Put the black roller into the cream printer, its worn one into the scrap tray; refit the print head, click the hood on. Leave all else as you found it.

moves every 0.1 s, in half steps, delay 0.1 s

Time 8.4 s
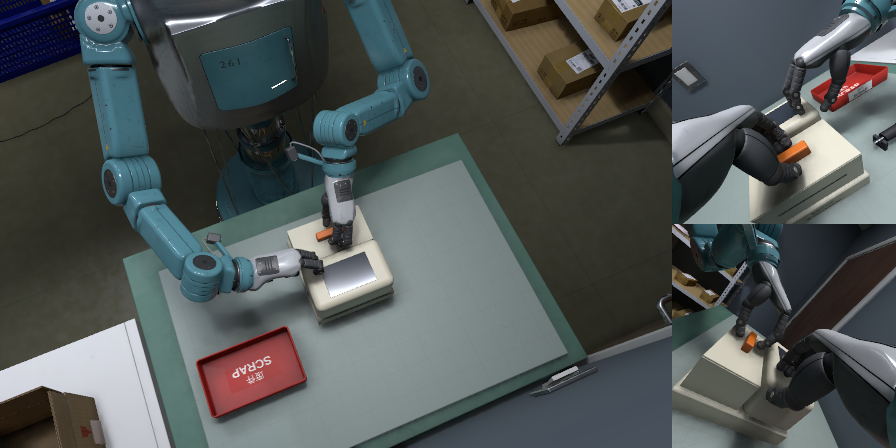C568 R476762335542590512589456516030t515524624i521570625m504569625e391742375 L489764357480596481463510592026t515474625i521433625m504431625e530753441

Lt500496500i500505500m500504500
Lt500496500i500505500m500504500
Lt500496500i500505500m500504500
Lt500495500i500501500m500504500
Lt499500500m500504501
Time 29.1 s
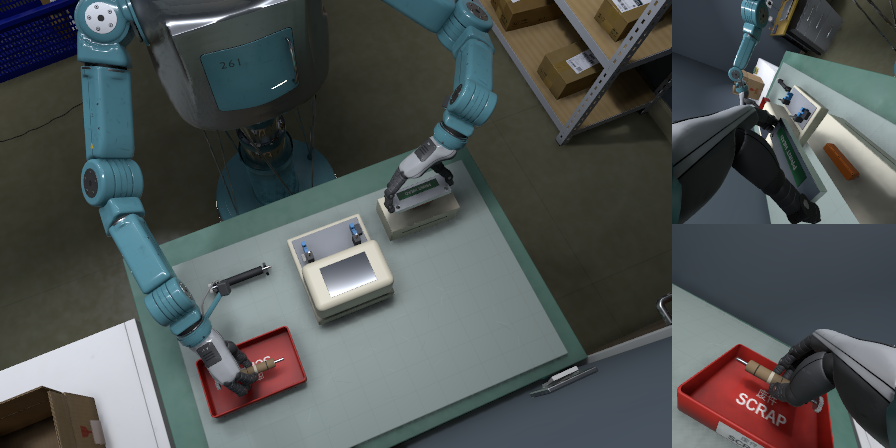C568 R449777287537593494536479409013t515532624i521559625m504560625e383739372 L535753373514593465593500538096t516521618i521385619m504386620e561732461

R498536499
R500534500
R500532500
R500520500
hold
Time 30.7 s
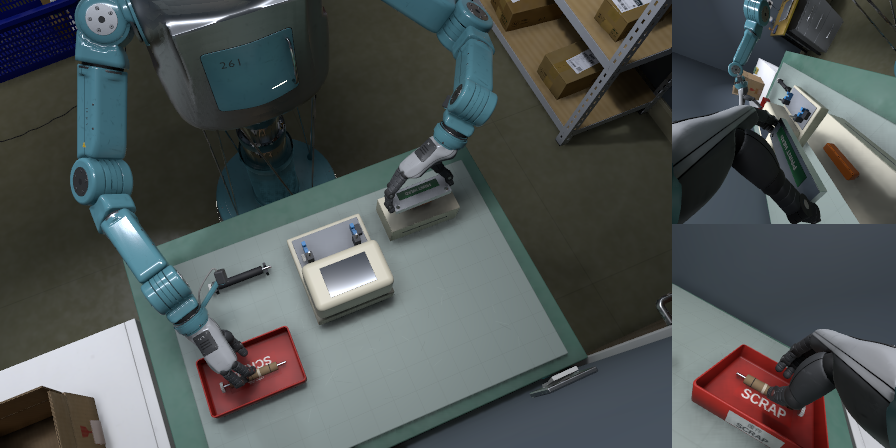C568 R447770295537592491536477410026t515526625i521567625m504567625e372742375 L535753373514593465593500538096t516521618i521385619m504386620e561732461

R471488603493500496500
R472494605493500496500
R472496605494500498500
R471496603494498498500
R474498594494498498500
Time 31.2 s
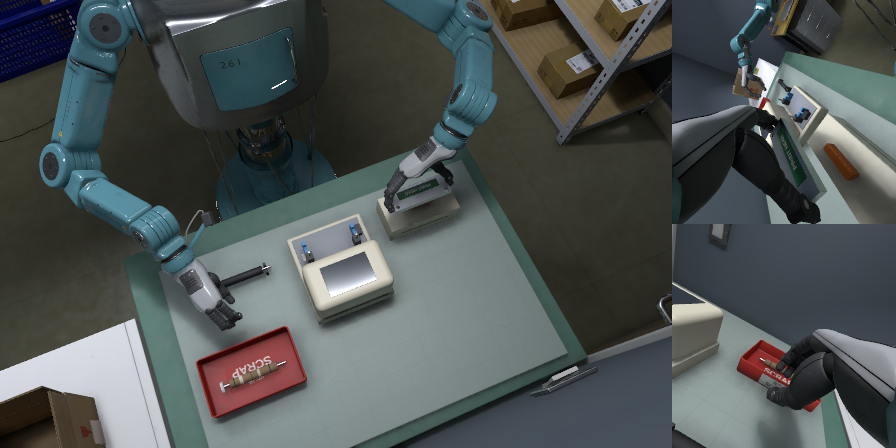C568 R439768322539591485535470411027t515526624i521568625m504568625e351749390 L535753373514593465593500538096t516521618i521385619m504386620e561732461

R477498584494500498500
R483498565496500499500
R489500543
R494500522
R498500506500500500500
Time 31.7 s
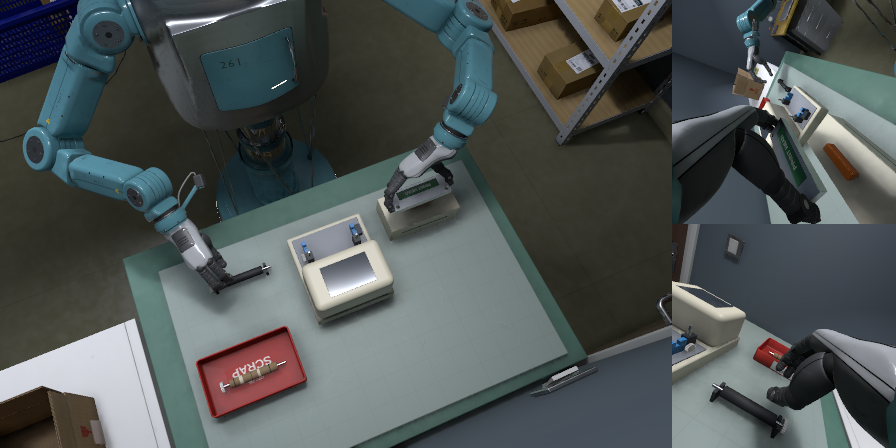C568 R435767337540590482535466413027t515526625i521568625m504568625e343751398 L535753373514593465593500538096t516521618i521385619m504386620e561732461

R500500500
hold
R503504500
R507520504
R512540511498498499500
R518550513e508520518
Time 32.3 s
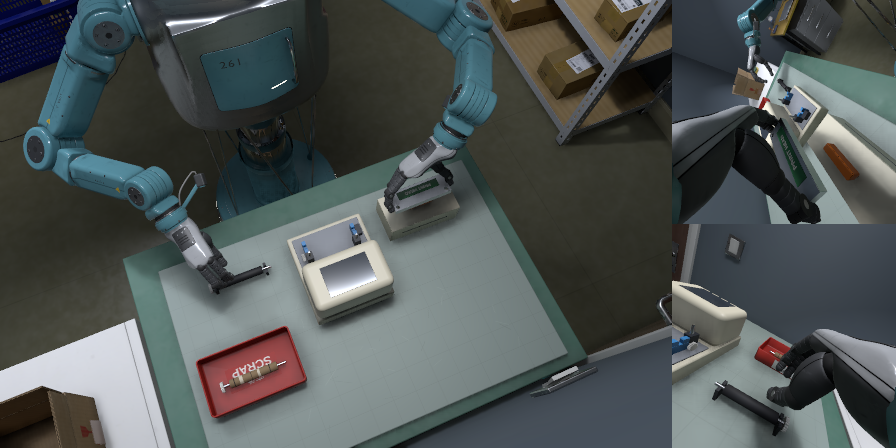C568 R436770337541590481535466413027t515526625i521568625m504568625e344753400 L535753373514593465593500538096t516521618i521385619m504386620e561732461

R516552512
R513546506
R508540499
R505534494
R502528494
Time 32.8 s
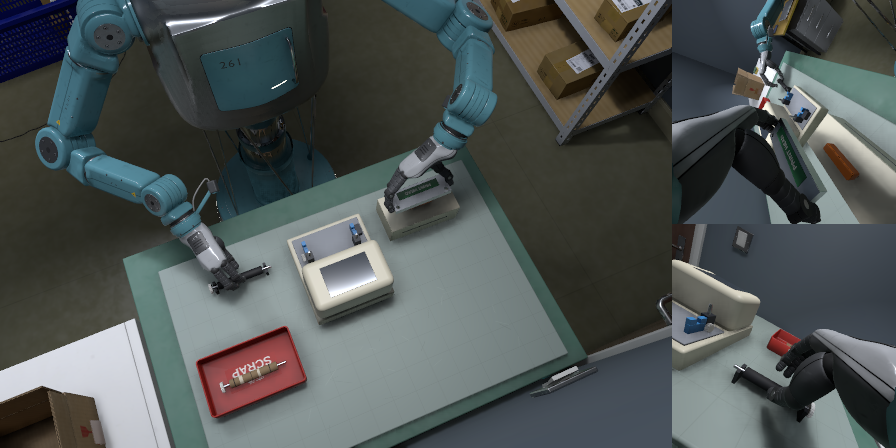C568 R439781339541589481536465413027t515526625i521568625m504568625e346757403 L535753373514593465593500538096t516521618i521385619m504386620e561732461

R501518496
hold
hold
hold
Rt500507500i500495500m500495500
hold
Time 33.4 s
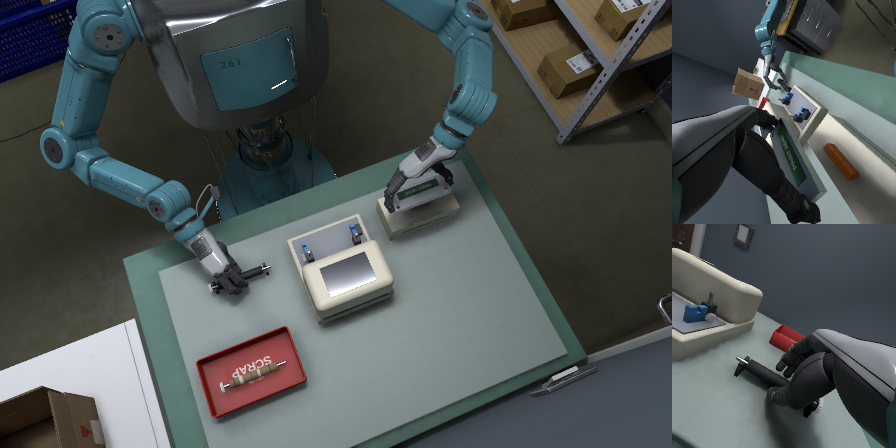C568 R439785338541589481536465413025t515527625i521567626m504567625e347758404 L535753373514593465593500538096t516521618i521385619m504386620e561732461

Ri500494500m500495500
Rt500501500i500494500m500495500
Ri500494500m500495500
Ri500494500m500495500
Rt501504499i500498499m501500500
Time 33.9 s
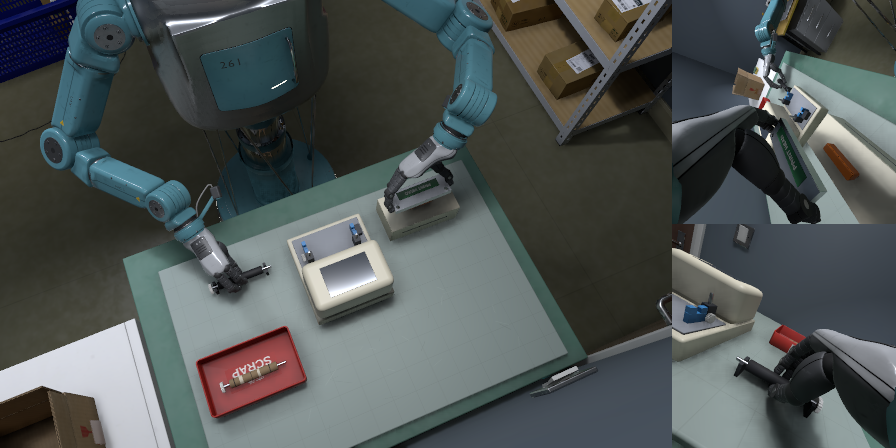C568 R439785338541589481536465413015t515530625i521560626m504560626e347758404 L535753373514593465593500538096t516521618i521385619m504386620e561732461

Rt501509498i500497498m500500499
Rt501513497i499495498m500499499
Rt501513496i499493497m500497498
Rt501512497
R500500500t501511497
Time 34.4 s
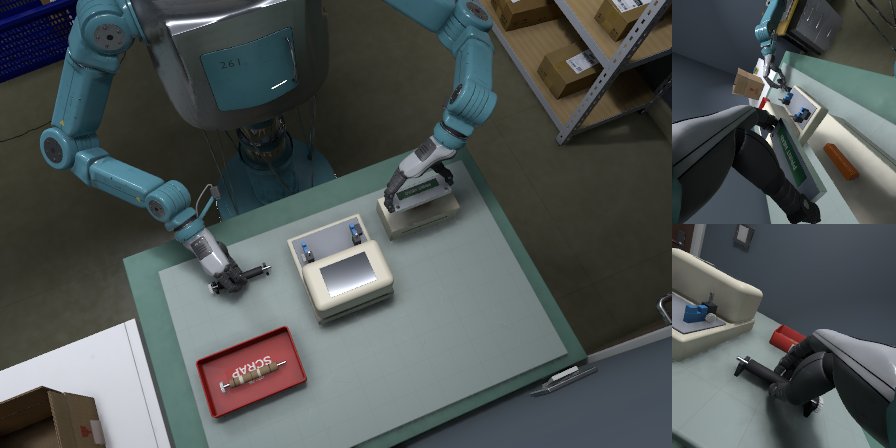C568 R439785338541589481536465413013t515532624i521560625m504560625e347758404 L535753373514593465593500538096t516521618i521385619m504386620e561732461

Ri500492498m500496499
hold
hold
R500474500
R500444500
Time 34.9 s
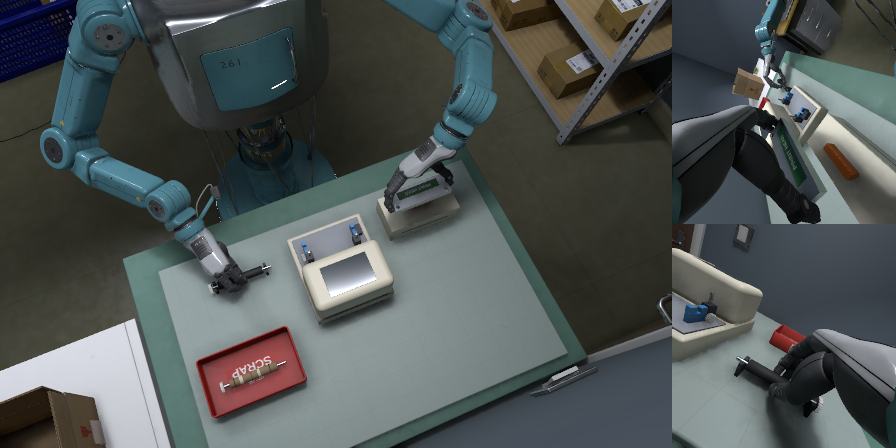C568 R439784338541589481535466413013t515532625i521559626m504560625e347758404 L535753373514593465593500538096t516521618i521385619m504386620e561732461

R500420500
R504414501
R523420510
R549434519
R579460532e574518467
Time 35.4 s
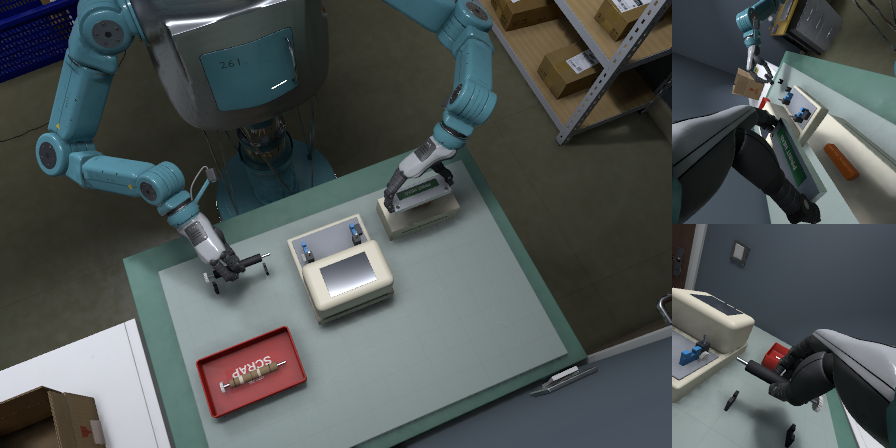C568 R442765340541589481535465413013t515532625i522559626m504560625e348754397 L535753373514593465593500538096t516521618i521385619m504386620e561732461

R596486539
R604498543
R606500542 Lt499483505i499511504m501507502
R606500542
R604502543
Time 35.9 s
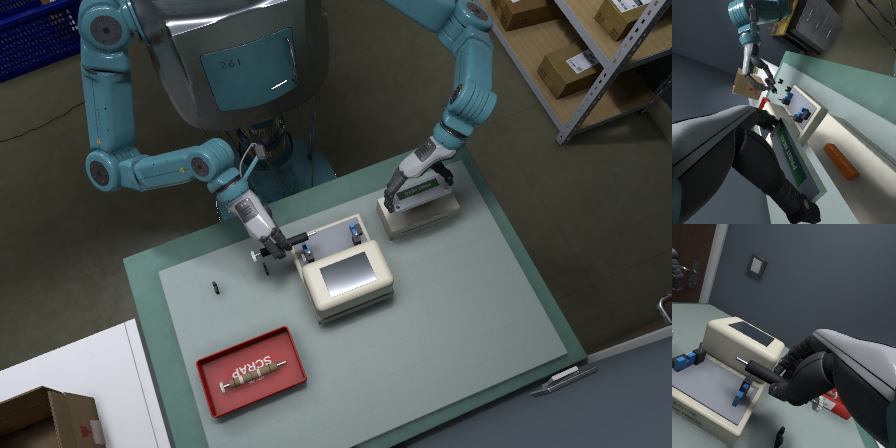C568 R471762351541589481535466413013t515532625i522559626m504560625e378762393 L535753373514593465593500538096t515521618i521385619m505386620e561732461

R592506538e583506506
R574512530
R548524518
R527536508
R513540501
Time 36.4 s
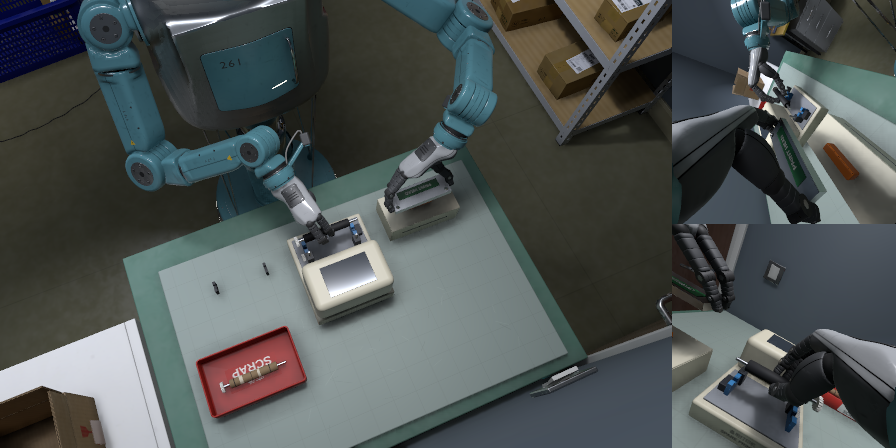C568 R487766358541589481535465413013t515532625i522559626m504560625e393763395 L535753373514593465593500538096t515521618i521385619m505385621e561732461

R503538497
R500524497
hold
hold
hold
R497504500501502498500
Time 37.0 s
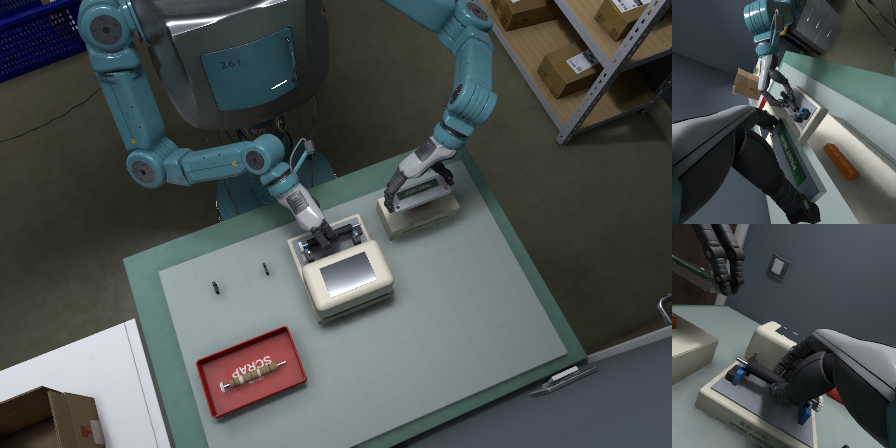C568 R488772358541589481535465413013t515532625i522559626m504560625e392765398 L535753373514593465593500538096t515521618i521385619m505385621e561732461

R496508499
R497510500
R498512499500502500500
R500516500
R500516500
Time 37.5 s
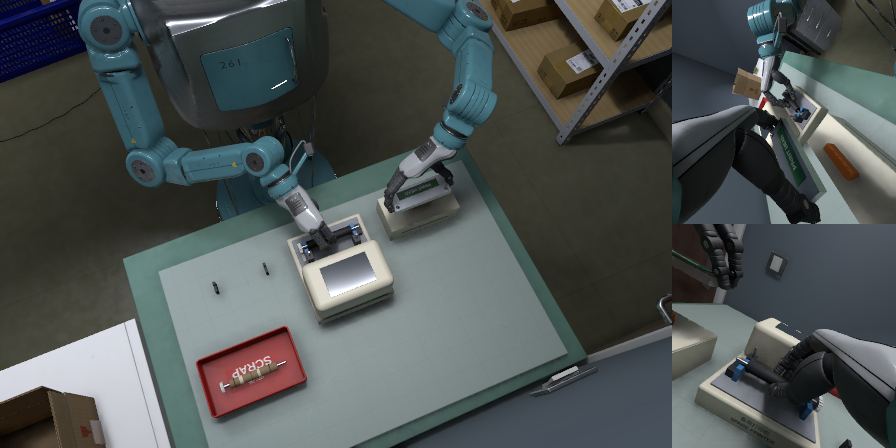C568 R488774358541589481534466412013t515532625i522559626m504560625e391766399 L535753373514593465593500538096t515521618i521385619m505385621e561732461

hold
R499502502 Lt500483505i500511504m499508502
hold
R500500500
Rt501508498i499494498m500497498
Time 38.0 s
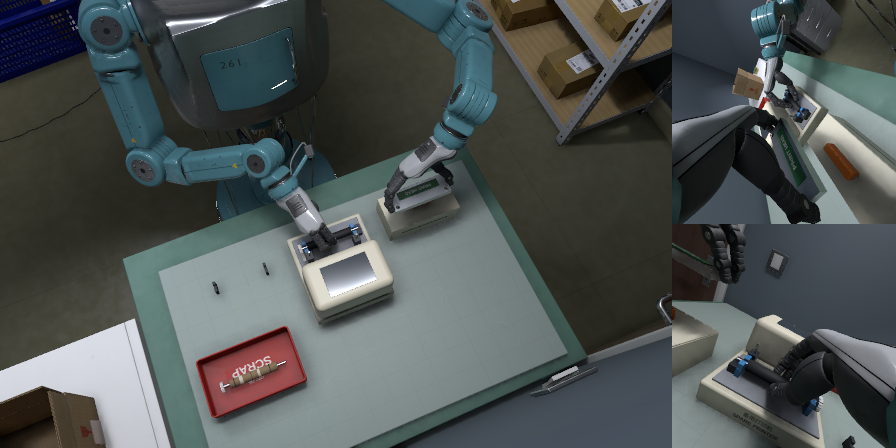C568 R488776358541589481534466412013t515532625i522559626m504560626e391766400 L535753373514593465593500538096t515521618i521385619m504386621e561732461

Rt500503499i500498499m500499499
R500498500t500499500i500501500m500501500
Rt500499500i500501500m500501500
R499494502t500498500i500502500m500502500
R498478506t500498500i500503500m500503500
R495462512t500495500i500507500m500506500
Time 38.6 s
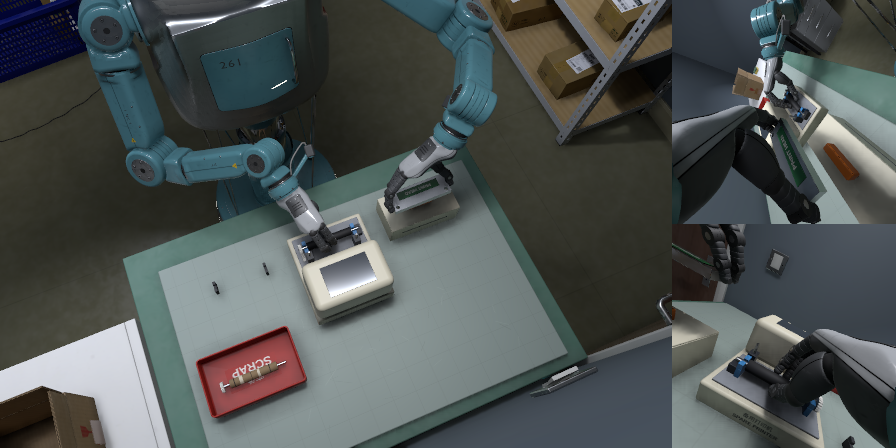C568 R488776358541589481534466412017t514530625i521561626m504562625e391766400 L535753373514593465593500538096t516521618i521385619m504386621e561732461

R487454512e498492487
R475454507t501497500e488490484
R450454496e468490482
R428454488t501500500e446490482 L496500499
R411456480500496500500e422486480 L474500493
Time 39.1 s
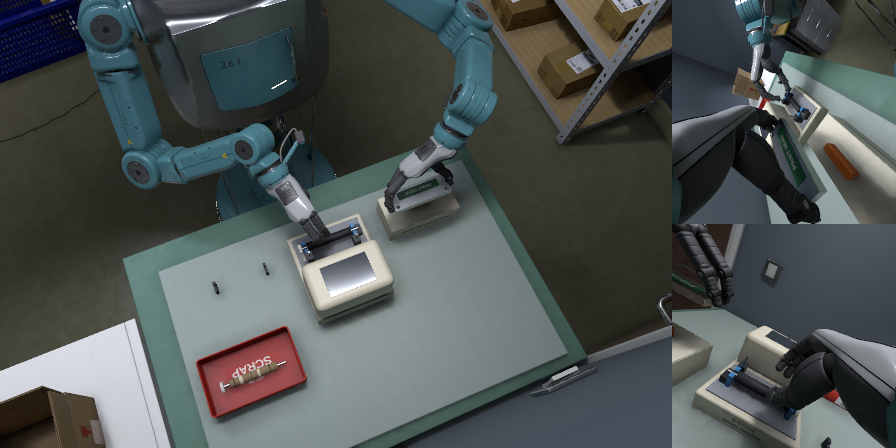C568 R480763359541589481534466412028t515525625i521568626m504568625e385764396 L535753373514593465593500538096t516521618i521385619m504386621e561732461

R402462475500488497500e401478480 L448502484503500500500
R397470466501480496500e376466484 L422504474504500501500
R398476461500472494500 L407504467505500504500
R404478461501470493500 L397504466505502504500
R414480465501472493500 L396506465506502502500
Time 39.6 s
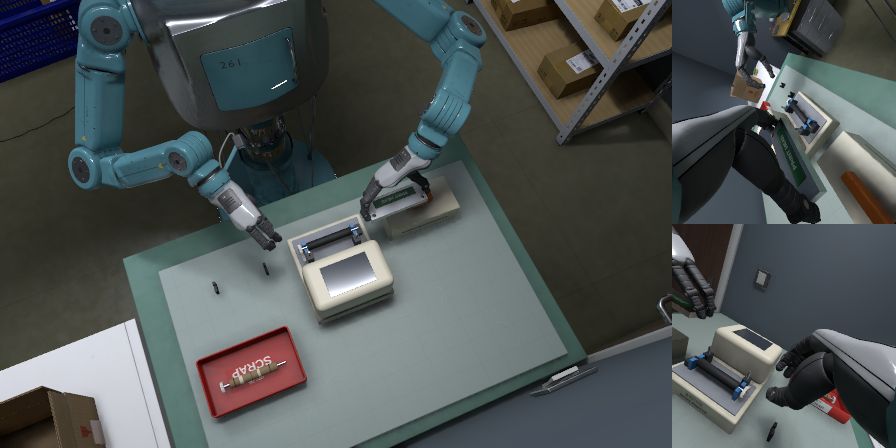C568 R454754351547587488547464419028t515525625i521568626m504568625e354753392 L518754367512594468593501538096t516521618i521385619m504386621e554735449

R433484473501480496500 L400508466504500501500
R453490480501486496500 L410510469503500503500
R477496490 L430518476
R493498496 L451526481502500501500
L468532485
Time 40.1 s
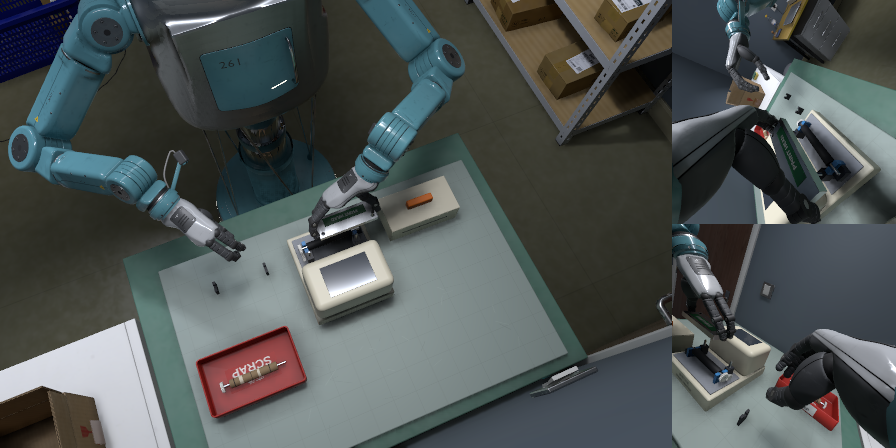C568 R441751346551586495556462426028t515525625i521568626m504568625e340744393 L495758359511595471593501537096t516521618i521385619m504386621e543737437

L478536486
L484536488
L487534491
L491520495
hold
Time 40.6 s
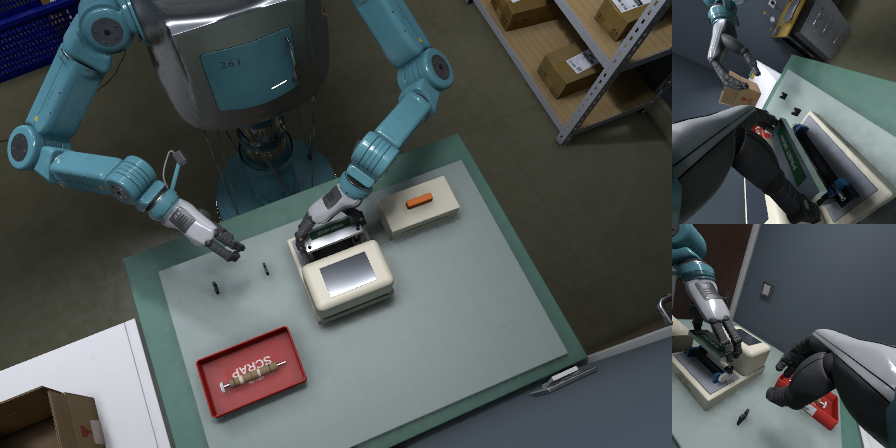C568 R441751346551586495556463426028t515525625i521568626m504568625e340744393 L490767355511595472593501537096t516521618i521385619m504386621e539741436

L500500500
hold
hold
L502506501499500502500
L502512501497500503500
L502518501
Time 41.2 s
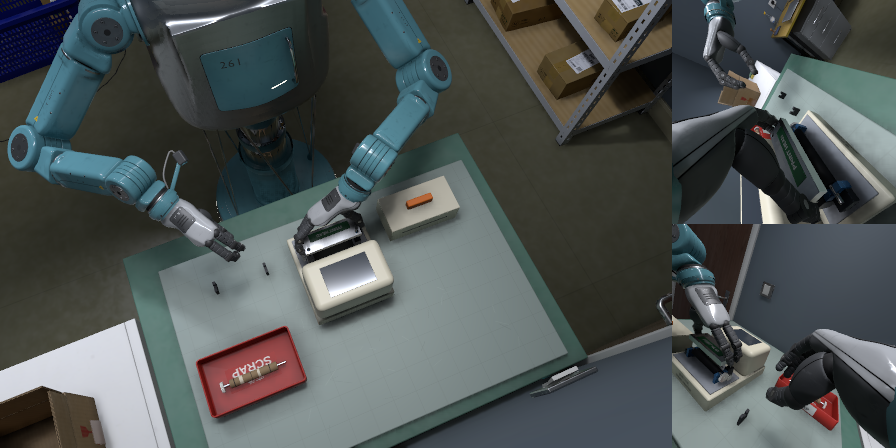C568 R441751346551586495556463426028t515525625i521568626m504568625e340744393 L490768355510595471593502537096t516521618i521385619m504386621e539741436

L502520501496500499500
L500524500494500498500
L499522502494500498500
L500514503
hold
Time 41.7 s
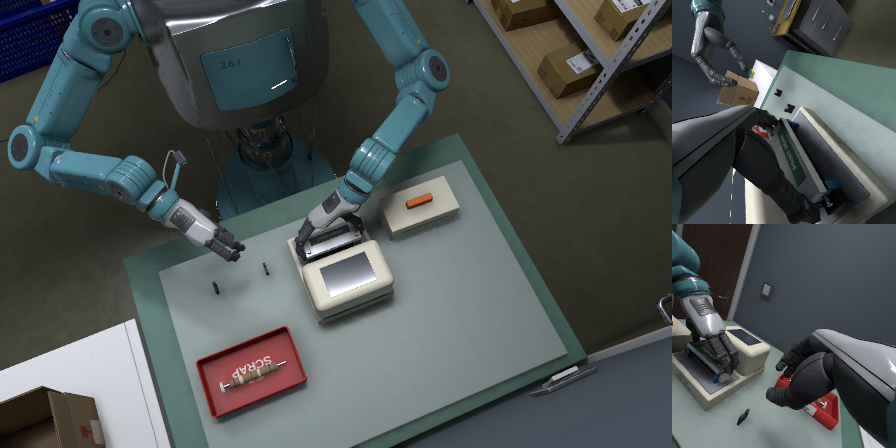C568 R442751346551586495556463426028t515525625i521568626m504568625e340744393 L490774355511594467593502537096t515521618i521385619m504386621e539744439

hold
L500500500t498487504i500508503m500506501
Lt500496501i500503501m500502500
L500498500t500501500i500499500m500499500
L500494500t499502499i500499499m500499499
L500474500t500503499i500499499m500499499
L500454500t500503498i500498498m500498498
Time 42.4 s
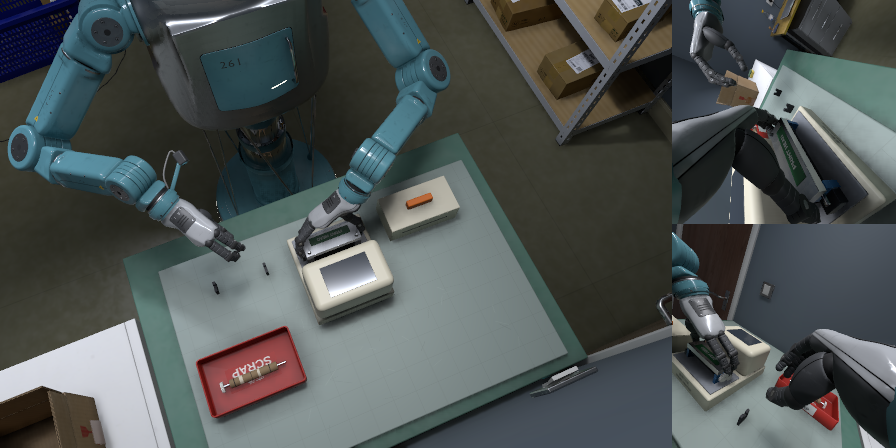C568 R442751346551586495556463426028t515525625i521568626m504568625e340744393 L490773355511594467593502537096t515522618i521383618m504384620e539744439

L500448500t500505496i500495496m500494495
L500456500t499505496i500495496m500493495
L500472500t500504497
hold
hold
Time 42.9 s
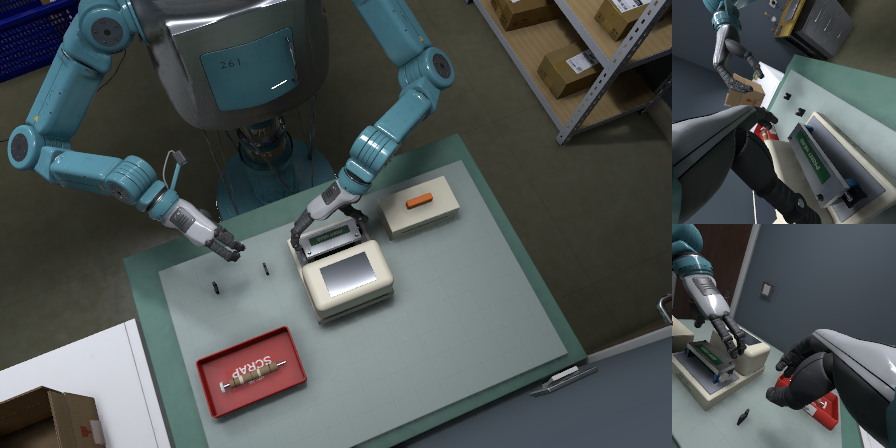C568 R441751346551586495556463426028t515525625i521568626m504568625e340744393 L490763356511594467593502537096t514529613i521378613m504377614e540740436

hold
L507494504502492504500t500496503i500505504m500506504
L515486508502484510500t500491506i500511508m500511508
L524478513502476513500t500490506i500512508m500512508
L527474515504470517500t500492505i500513508m500512508
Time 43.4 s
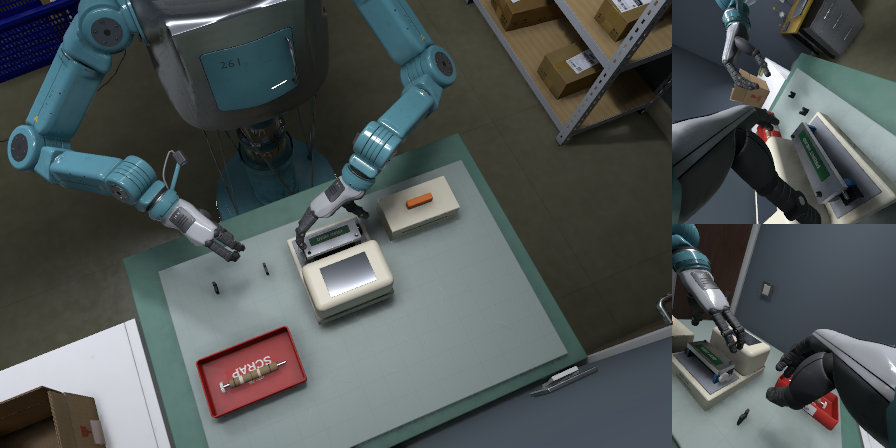C568 R441751346551586495556463426028t515525625i521568626m504568625e340744393 L491761357509595469589506544096t515524616i521384618m504383619e542740438

L531472516505466518500t501495503i500513506m500513505
L532474518504466520500t501496502i500513504m500512503
L534478519503466518500t500495503i500512502m500512501
L537482519504466517500t500492504i500510501m500511500
L540486519505466518500t500489504i500511500m500511500
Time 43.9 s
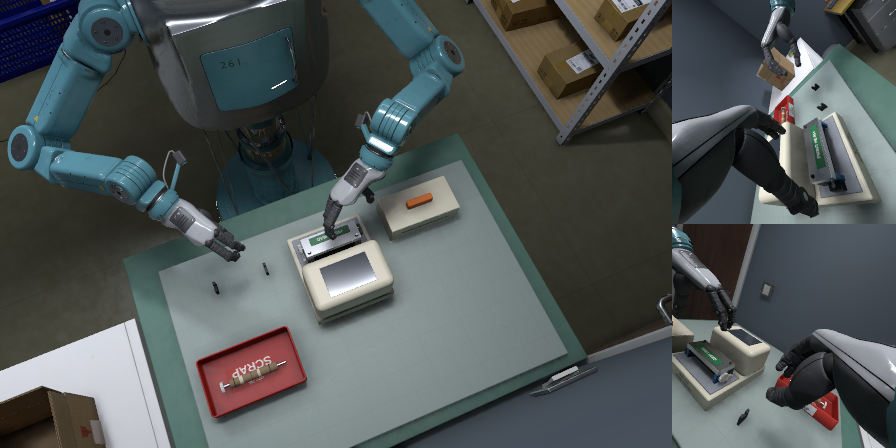C568 R442751346551586495556463426028t515525625i521568626m504568625e340744393 L501754362501597474567518572095t515514622i521405626m504403626e548742447

L543492521505466518500t500488502i500511500m500511500
L546496524504468520500t500489501i500509500m500512500
L548500524504468520500t500489500i500510500m500512500
L550504522505466518500t500490500i500510500m500512500
L550506522505466518500t500489500i500510500m500512500
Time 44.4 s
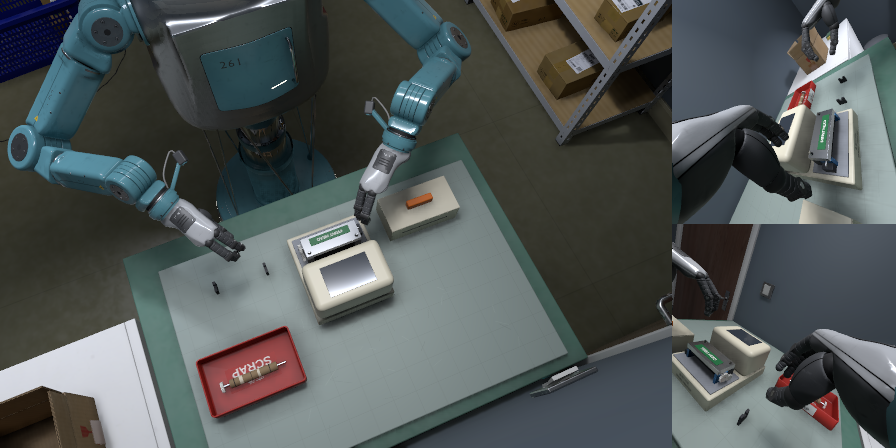C568 R442751346551586495556463426028t515525625i521568626m504568625e340744393 L511753368492597477542524588064t515498625i521419626m504419626e552744456

L548506524505466518500t500490500i500506500m500506500
L548504524505466518500t500490500i500506500m500505500
L548504524504466520500t500490500i500505500
L548506524503466518500t500489500
L548506524504466517500t500498499i500503499m500502499
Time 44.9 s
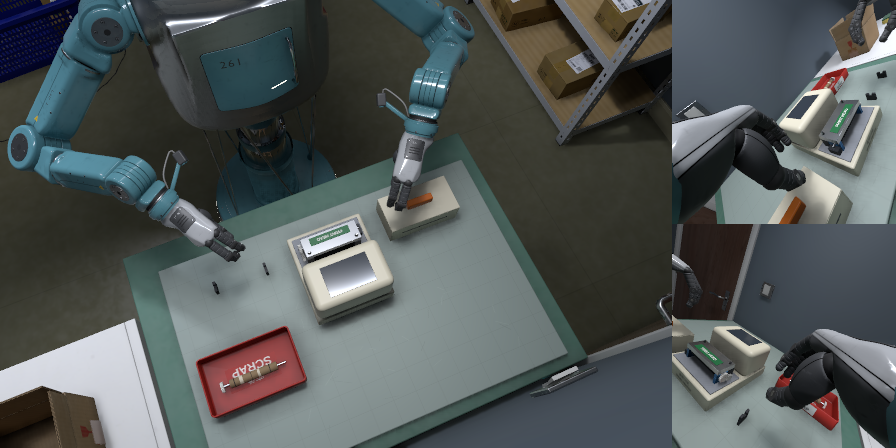C568 R441751346551586495556463426028t515525625i521568626m504568625e340744393 L524754374482596477508525597039t515483625i521429626m504429626e555746469

L550506525505466518500t500494499i500505499m500503499
L551506523505466518500t500497500i500499500m500501500
L548506524505468518500t500494500i500502500m500501500
L543504521504470517500t500499500i500497500m500499500
L537504519504474514500t500499500m500499500
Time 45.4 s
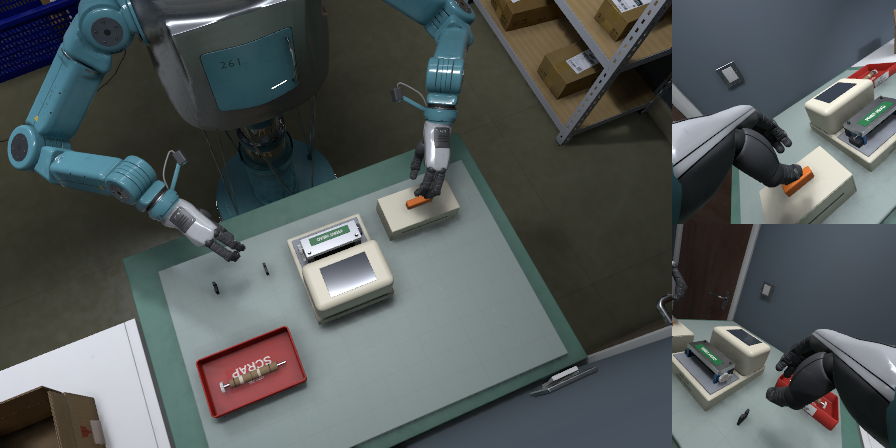C568 R442751346551586495556463426028t515525625i521568626m504568625e340744393 L537755381473593473472519594029t515476624i521432625m504431625e557746482

L528504514502482510500
L518504507502488507500
L507502504
hold
hold
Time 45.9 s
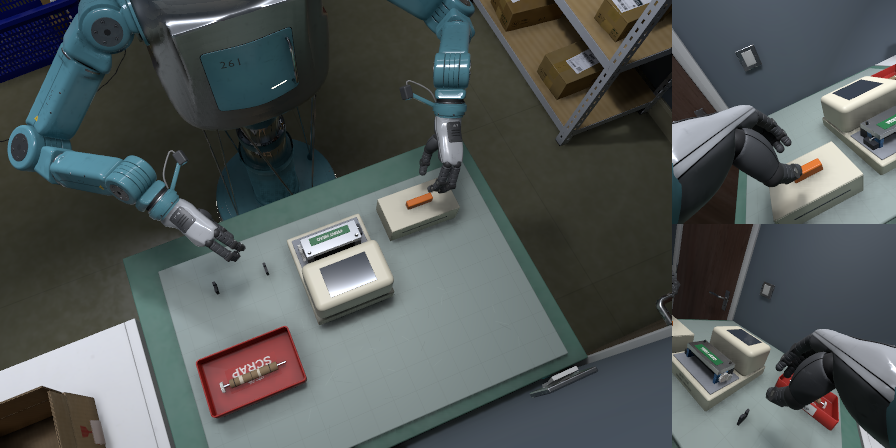C568 R441751346551586495556463426028t515525625i521568626m504568625e340744393 L541756383471591472462516591031t515476624i521430625m504430625e557746485

L500500500
L498502499
L497518495
L494536489501502498500
L491546486501504498500
L491546486
L492542491
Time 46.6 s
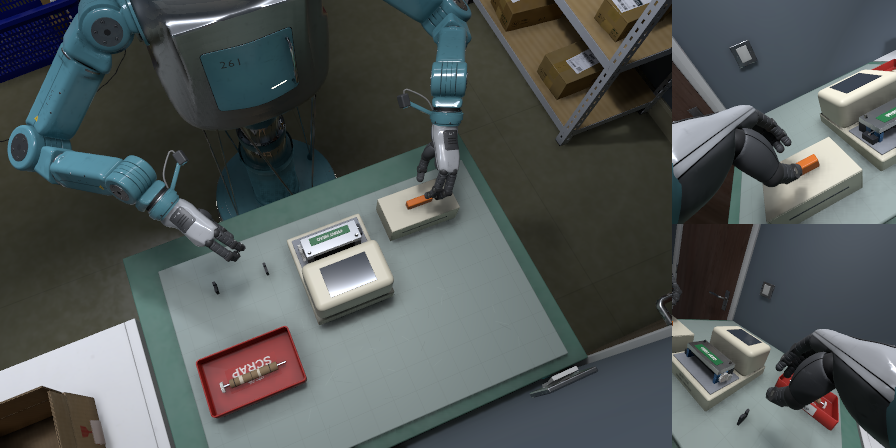C568 R442751346551586495556463426028t515525625i521568626m504568625e340744393 L540762381471592473463516592031t515476624i521430625m504430625e555748484

L495534493
L497532495
L498528496
L500516497
hold
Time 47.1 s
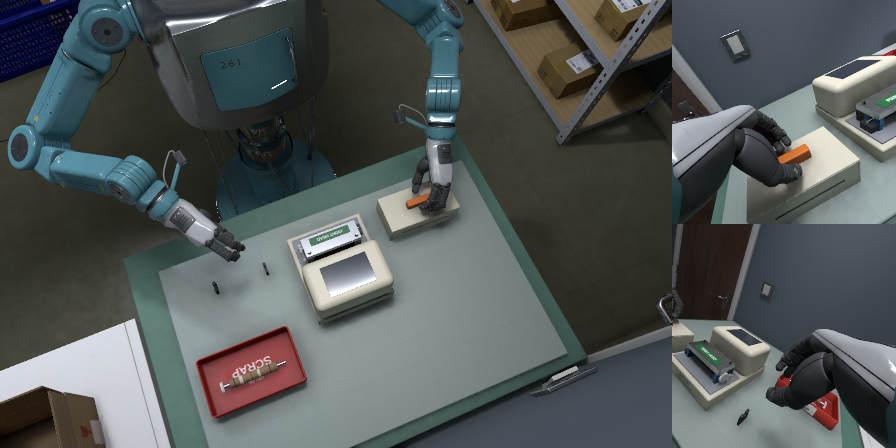C568 R442751346551586495556463426028t515525625i521568626m504568625e340744393 L539772379471592473464516592031t515476624i521430625m504430625e551752485

hold
hold
Lt500495500i500504500m500505500
L500500500
Li500504500m500505500
Lt500496500i500504500m500505500
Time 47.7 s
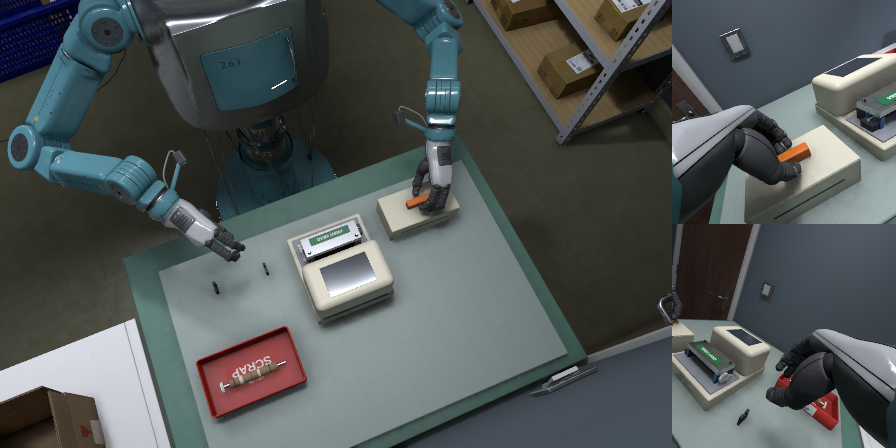C568 R442751346551586495556463426028t515525625i521568626m504568625e340744393 L539772379471592473464516592023t516472624i521433625m504434625e551752485

Lt499496500i500504500m500505500
Li500504500m500505500
Lt500496500i500504500m500505500
Lt500496500i500504500m500499500
Lt500501500i500502500m500499499
Lt501495498i500503499m500503498
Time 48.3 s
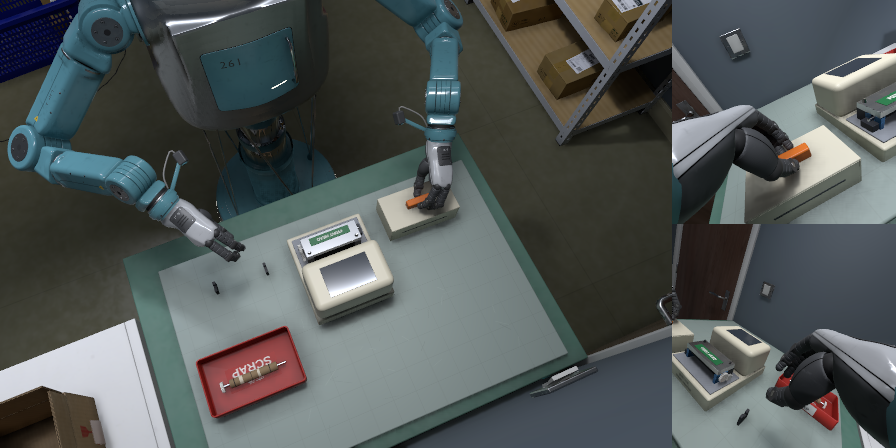C568 R442751346551586495556463426028t515525625i521568626m504568625e340744393 L539772379471592473464516592014t515467625i521438626m504438626e551752484

Lt501489497i500507498m500507498
Lt502484495i500510497m500507498
Lt501485495
Lt501485495i499510497m500507498
hold
Li499510496
hold
L499486502
L499460502
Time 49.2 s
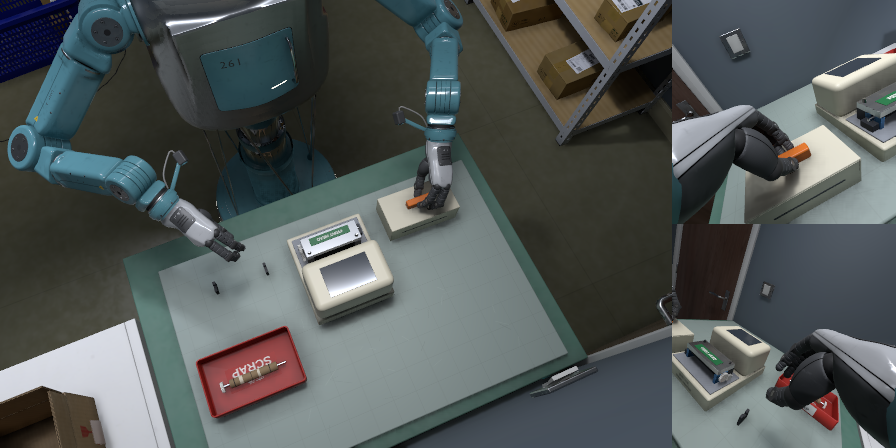C568 R442751346551586495556463426028t515525625i521568626m504568625e340744393 L539772379471592473464516592011t515466624i521440625m504440626e551752484

L499434502
L496416505
L483412501
L463414497
L437428487500498500500
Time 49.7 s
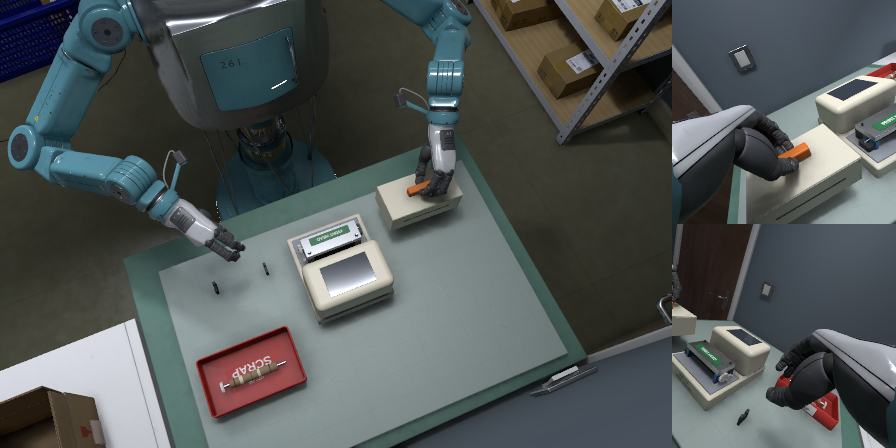C568 R442751346551586495556463426028t515525625i521568626m504568625e340744393 L537755380471592473463516592011t515466624i521440625m504441626e555747480

L415448479
L402470470
L397486463
L397496460
L398498459
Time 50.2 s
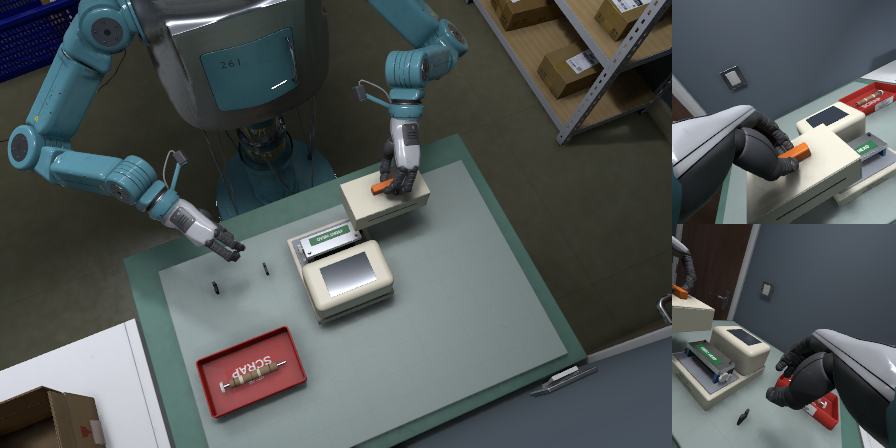C568 R442751346551586495556463426028t515525625i521568626m504568625e340744393 L513743372472592473463516591011t515466624i521440625m504441626e547749455

L409502458
L425506461500500500500
L441512464
L452518464
L465528470
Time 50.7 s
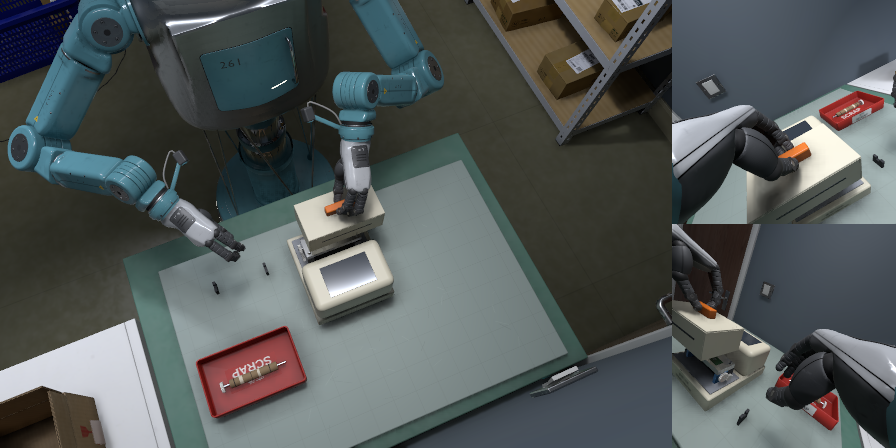C568 R442751346551586495556463426028t515525625i521568626m504568625e340744393 L493745363472592473462515591011t515466624i521440625m504441626e536750442

L483542483
L497550495
L501548498
L500542500496500499500
L500538500494500498500t501485495i500508497m501507496e506514524
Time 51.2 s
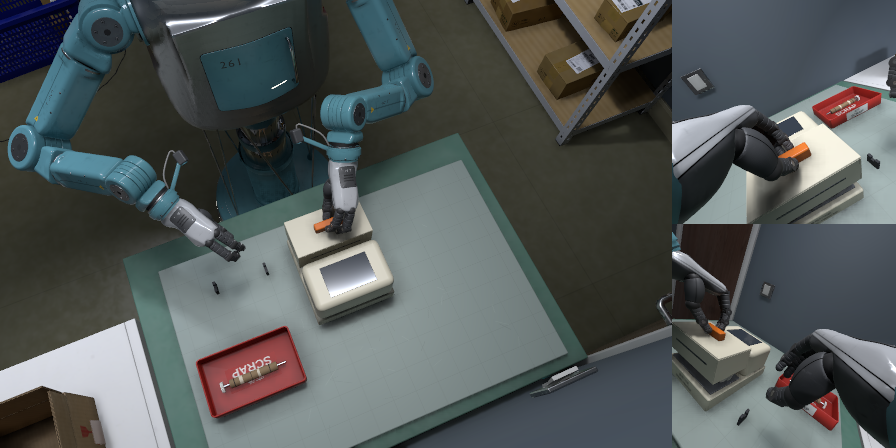C568 R442751346551586495556463426028t515525625i521568626m504568625e340744393 L489757358472592473463516591011t515466624i521440625m504441626e532755444

L502528501
L502512501498500499500
hold
hold
hold
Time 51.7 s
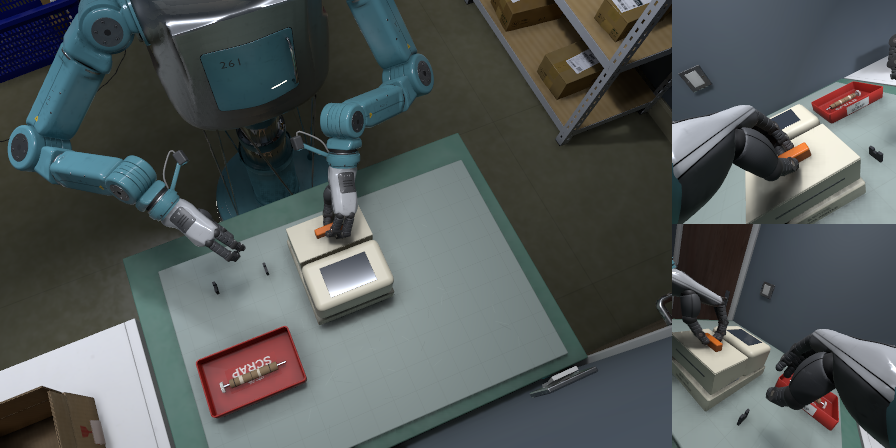C568 R442751346551586495556463426028t515525625i521568626m504568625e340744393 L489761358473592470463519591011t515466624i521440625m504441625e533756447

L500502500503502503500
L500504500506502502500
L501506498
L501506498
L501504498
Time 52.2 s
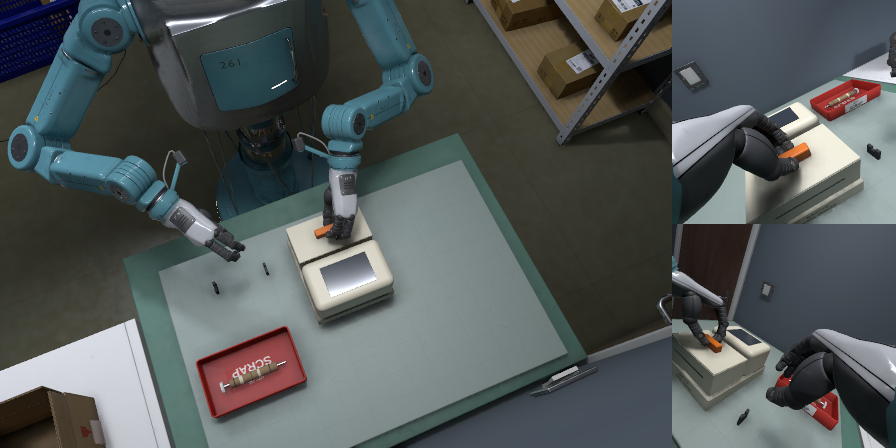C568 R442751346551586495556463426028t515525625i521568626m504568625e340744393 L489762358472592473463516592011t515466624i521440625m504441625e533756446

L503502497
L501500496
L502500494
L502500494504500501500
L501502496506500502500
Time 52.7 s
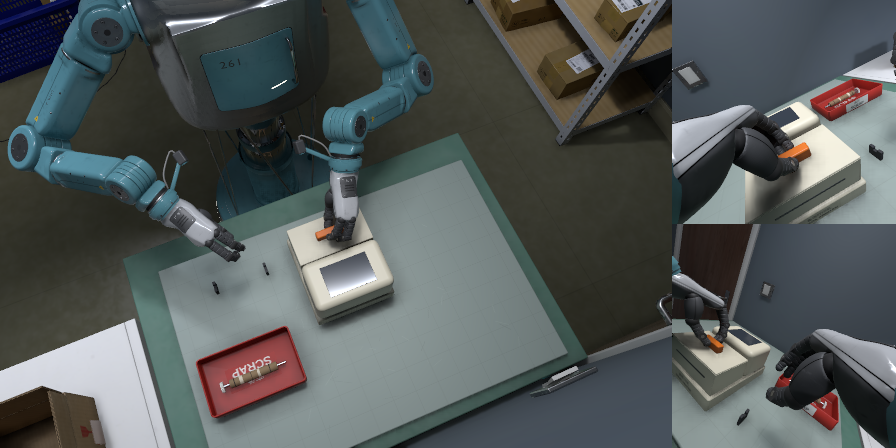C568 R442751346551586495556463426028t515525625i521568626m504568625e340744393 L490763357471592474463514592011t515466624i521440625m504441625e533755446

L500502497506500502500
hold
L500502500502500501500
hold
hold
